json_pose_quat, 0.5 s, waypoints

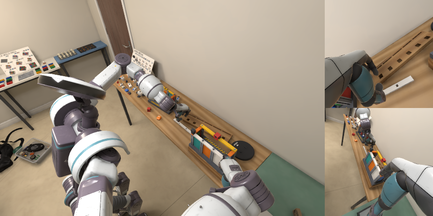R 430 -568 342, 0 0 -100, 71 70 0, 119, tips 21 -14 152, 30 130 154, 6 130 154. L 694 -25 110, 3 1 -100, -100 -2 -3, 15, tips 24 -32 133, 26 -82 135, 9 -55 93. Camera 105 -689 1065, 39 62 -68, 78 -61 -11
{"right": {"position": [0.430, -0.568, 0.342], "rotation": [0.000, 0.384, 0.923, -0.001], "gripper": 0.119, "thumb": [0.021, -0.014, 0.152], "index": [0.030, 0.130, 0.154], "middle": [0.006, 0.130, 0.154]}, "left": {"position": [0.694, -0.025, 0.110], "rotation": [0.016, -0.713, 0.701, -0.006], "gripper": 0.015, "thumb": [0.024, -0.032, 0.133], "index": [0.026, -0.082, 0.135], "middle": [0.009, -0.055, 0.093]}}

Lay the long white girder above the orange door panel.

{"right": {"position": [0.430, -0.568, 0.344], "rotation": [0.001, 0.384, 0.923, 0.000], "middle": [0.006, 0.130, 0.155]}, "left": {"position": [0.693, -0.051, 0.029], "rotation": [0.017, -0.710, 0.704, -0.010], "thumb": [0.024, -0.033, 0.133]}}
